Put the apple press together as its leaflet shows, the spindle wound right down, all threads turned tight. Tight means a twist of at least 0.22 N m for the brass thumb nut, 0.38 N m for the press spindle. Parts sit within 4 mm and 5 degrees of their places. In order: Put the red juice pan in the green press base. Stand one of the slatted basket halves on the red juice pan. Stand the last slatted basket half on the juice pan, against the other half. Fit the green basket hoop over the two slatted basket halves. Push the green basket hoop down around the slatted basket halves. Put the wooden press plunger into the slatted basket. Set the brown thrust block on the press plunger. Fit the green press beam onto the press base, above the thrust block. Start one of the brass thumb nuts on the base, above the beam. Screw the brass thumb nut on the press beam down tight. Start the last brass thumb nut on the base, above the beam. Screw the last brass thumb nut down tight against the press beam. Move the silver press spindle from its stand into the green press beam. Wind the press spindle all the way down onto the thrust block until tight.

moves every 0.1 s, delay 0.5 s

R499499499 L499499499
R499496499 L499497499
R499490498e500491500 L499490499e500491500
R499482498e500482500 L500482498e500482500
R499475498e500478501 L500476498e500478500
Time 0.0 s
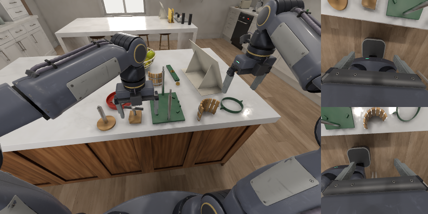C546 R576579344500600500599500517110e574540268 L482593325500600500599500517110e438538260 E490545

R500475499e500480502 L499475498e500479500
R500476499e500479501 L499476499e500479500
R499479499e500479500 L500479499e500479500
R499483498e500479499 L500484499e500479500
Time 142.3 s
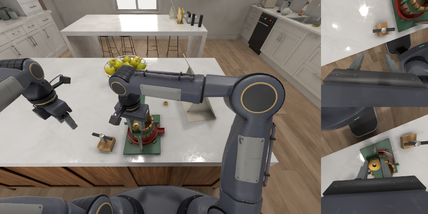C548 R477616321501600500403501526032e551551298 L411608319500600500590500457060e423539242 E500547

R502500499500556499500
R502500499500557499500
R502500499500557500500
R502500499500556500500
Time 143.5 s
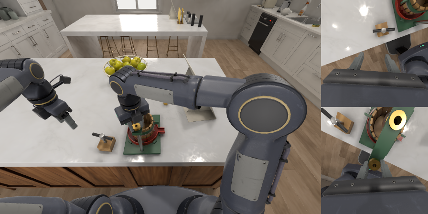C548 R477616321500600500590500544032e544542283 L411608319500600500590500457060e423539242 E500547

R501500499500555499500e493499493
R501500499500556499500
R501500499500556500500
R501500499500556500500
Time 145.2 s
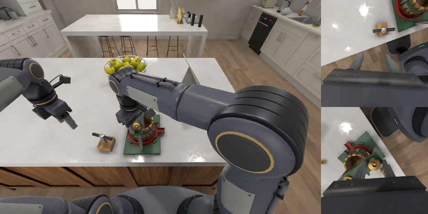C548 R477616321500600500447500415043e533539269 L411608319500600500590500457060e423539242 E500547

R501499499500440500500
R501499498500442500500
R501499498499442500500
R501499499499440500500
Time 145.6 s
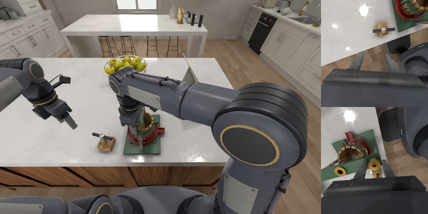C548 R477616320500600500491500400043e535539271 L411608319500600500590500457060e423539242 E500547

R501500499500441501500
R501500498500441501500
R502499498500441500500
R501499499500441500500
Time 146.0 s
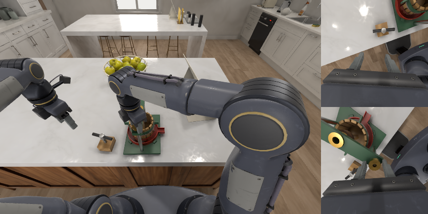C548 R477616320501600500572500430043e539540276 L411608319500600500590500457060e423539242 E500547

R501499499500442500500
R501499499500441500500
R501499499500441500500
R501500499500440500500
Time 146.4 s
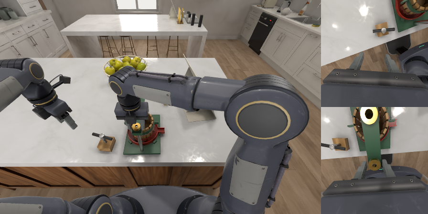C548 R477616320500600500599500512043e542541281 L411608319500600500590500457060e423539242 E500547

R501500499500441500500
R501499499500441500500
R501499499500442500500
R502499499500441500500
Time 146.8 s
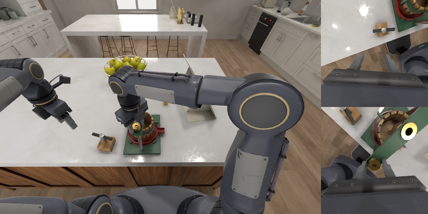C548 R477616320500600500554500584043e545543285 L411608319500600500590500457060e423539242 E500547

R502500498500442500500e507510515
R501500499500442500500
R501499499500441500500
R501499499500442501500
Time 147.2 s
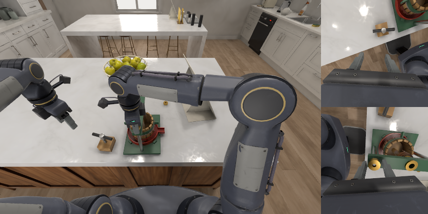C548 R476616321500600500468500595043e548546291 L411608319500600500590500457060e423539242 E500547

R501500499500441500500
R501500499500445500460
R501499499500466500460
R501499498500488500460
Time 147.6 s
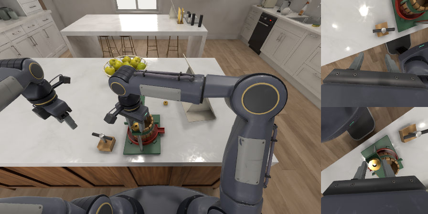C548 R477615321501600500407500536043e551550297 L411608319500600500590500457060e423539242 E500547

R501499498
R501499499500500500467
hold
hold
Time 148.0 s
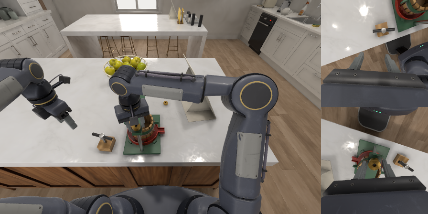C548 R477615321500600500410500457043e553554302 L411608319500600500590500457060e423539242 E500547

hold
R501499499500525500500
R501500499500550500500
R501500499500560500500
R501500499500560500500
R501500499500558500500 L501499499
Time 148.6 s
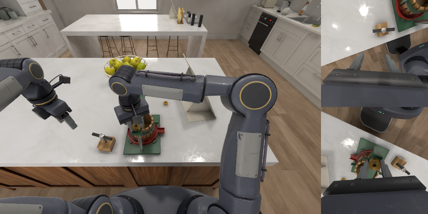C548 R476615320500600500412500452032e553555303 L411608319500600500590500457060e423539242 E500547

R501500499500560500500e496492489
R501500499500559500500
R501500499500559500500
R501500499500560500500
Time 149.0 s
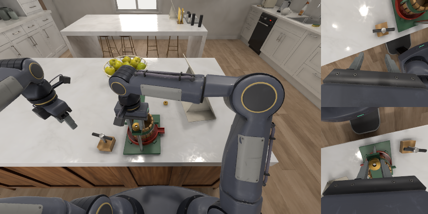C548 R477615321500600500402500520032e552551299 L411608319500600500590500457060e423539242 E500547

R501500499500560500500
R501500499500559500500
R501500499500559500500
R501500499500559500500
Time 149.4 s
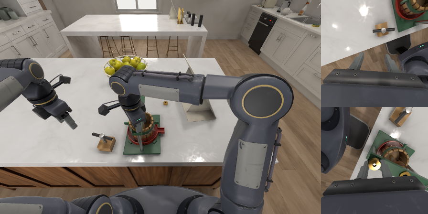C548 R477616321500600500455500589032e550547293 L411608319500600500590500457060e423539242 E500547

R501500499500559500500
R501500499500559499500
R501500499500559499500
R501500499500559500500
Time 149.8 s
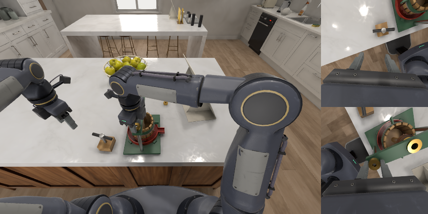C548 R477616321500600500542500591032e547544288 L411608319500600500590500457060e423539242 E500547

R501500499500560500500
R501500499500561500500
R501500499500560500500
R501500499500560499500
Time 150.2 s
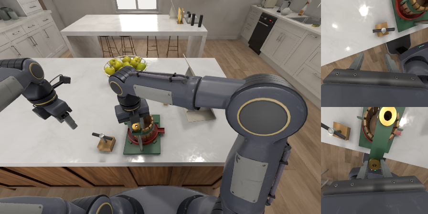C548 R477616321500600500597500525032e543542282 L411608319500600500590500457060e423539242 E500547

R501500499500560499500
R501500499500560500500
R501500499500555500511
R501500499500535500500
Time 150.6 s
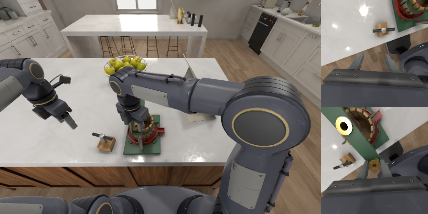C548 R477616321500600500580500440032e540540277 L411608319500600500590500457060e423539242 E500547

R501499499500512500500
R502499499
hold
hold
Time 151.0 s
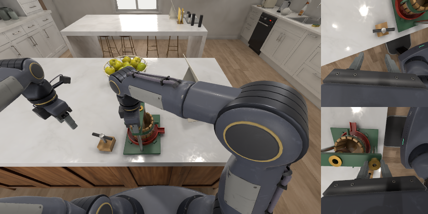C548 R477616321500600500502500400032e536539272 L411608319500600500590500457060e423539242 E500547

hold
R501499498500475500500
R501499499500451500500
R502499500500444500500
R501500499500443500500
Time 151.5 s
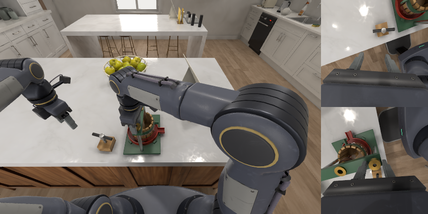C548 R477616321500600500482500402043e534539270 L411608319500600500590500457060e423539242 E500547

R501500498500441500500
R501499498500441500500e511504514
R501499499500443500500
R502499499500443501500
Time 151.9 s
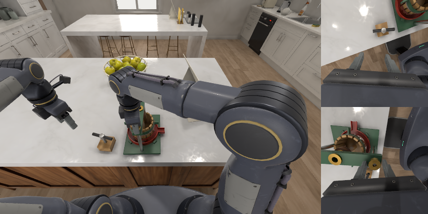C548 R477616321500600500528500404043e536539273 L411608319500600500590500457060e423539242 E500547

R501500498499442500500
R501500499500443500500
R501500499500443500500
R502499499500442500500
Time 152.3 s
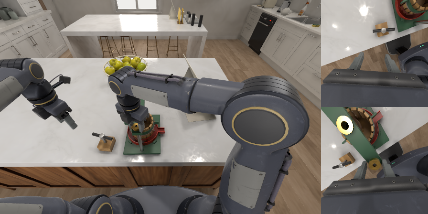C548 R477616321500600500592500460043e540540278 L411608319500600500590500457060e423539242 E500547

R501499499500442500500
R501499499500443500500
R501500498500442500500
R501500498500442500500
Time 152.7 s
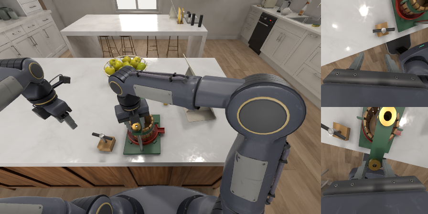C548 R477616321500600500590500544043e544542283 L411608319500600500590500457060e423539242 E500547

R501500499500442500500
R501499499500442500500
R501499499500442500500
R501499499500442500500
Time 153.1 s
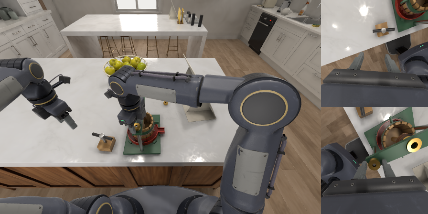C548 R477616321500600500523500597043e547544288 L411608319500600500590500457060e423539242 E500547

R501500499500443500500
R502499499500441500500
R502500499499441500500e506512517
R501500499500445500460
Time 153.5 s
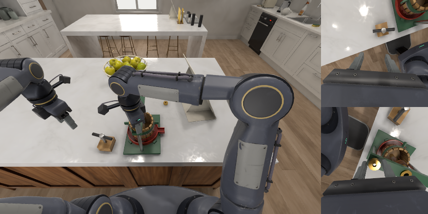C548 R477616320500600500440500580043e549547293 L411608319500600500590500457060e423539242 E500547

R501500499500467501460
R501499498500488500460
R501499498500498500500
hold
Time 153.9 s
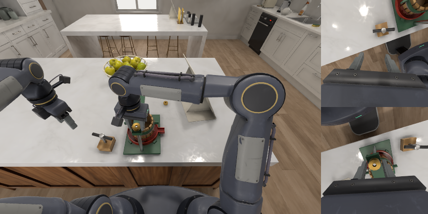C548 R477616320500600500400500506043e551551298 L411608319500600500590500457060e423539242 E500547

R501499499500501500467
hold
hold
R501499499500525500500
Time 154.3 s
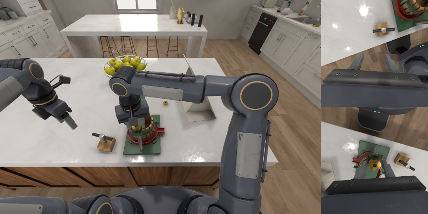C548 R477616320500600500406500465037e553554302 L411608319500600500590500457060e423539242 E500547

R501499499500550500500
R501499499500558500500
R501499499500559500500
R501499499501560500500
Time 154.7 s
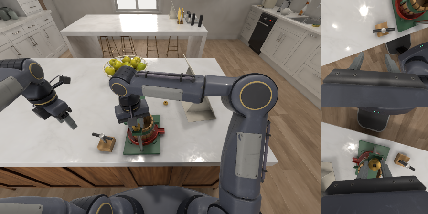C548 R477616320500600500406500466033e553554302 L411608319500600500590500457060e423539242 E500547

R501499499501560500500
R501499499500559500500
R501499499500558500500
R501499499500560500500
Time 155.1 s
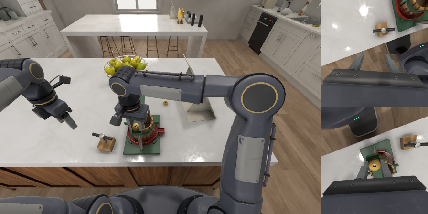C548 R477616320500600500406500534032e551551298 L411608319500600500590500457060e423539242 E500547

R501499499500559500500
R501499499500560499500e494496491
R501499499500560499500
R501499499500560500500
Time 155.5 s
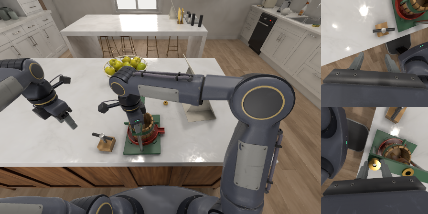C548 R476616320500600500468500595032e549547292 L411608319500600500590500457060e423539242 E500547

R501499499501560500500
R501499499500559500500
R501499499500560500500
R501500499500559499500
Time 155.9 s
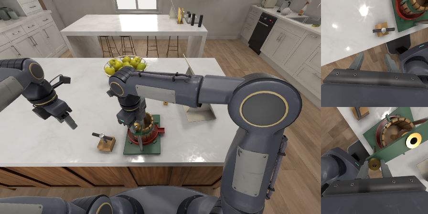C548 R476616320500600500554500584032e546544287 L411608319500600500590500457060e423539242 E500547

R501500499500559499500
R501499499500560499500
R501499499500560499500
R501500499500559499500
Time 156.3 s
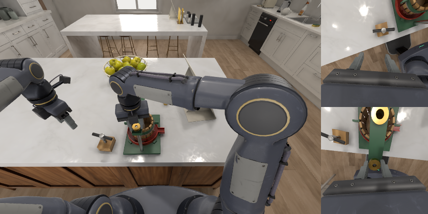C548 R477616321500600500600500510032e543542282 L411608319500600500590500457060e423539242 E500547

R501500499500560500500
R501500499500560500500
R501499499500557500511
R501499499500535500500
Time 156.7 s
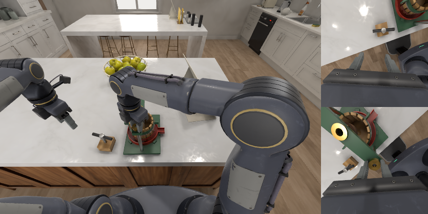C548 R477616321500600500570500429032e540540277 L411608319500600500590500457060e423539242 E500547

R501499499500513500500
hold
hold
hold
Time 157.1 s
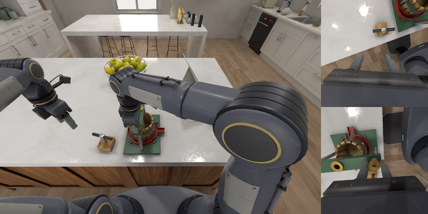C548 R477616321500600500489500401032e535539272 L411608319500600500590500457060e423539242 E500547

hold
hold
R501500499500475500500
R501500499500451500500
